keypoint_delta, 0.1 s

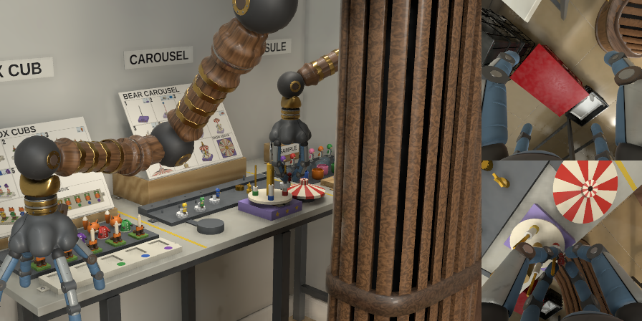R 155 569 1993, 1 100 -1, 69 -2 -73, 26, tips 0 -23 179, 23 0 179, 0 23 179, -23 0 179. L -372 587 1178, 0 100 0, 76 0 65, 195, tips 0 110 179, 110 0 179, 0 -110 179, -110 0 179. Base. Camera 1487, 0 25 97, 100 0 0

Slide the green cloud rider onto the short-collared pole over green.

R500494500504501497497501503t500500500i500500499m500500500r499500501 L500500500 B500500500
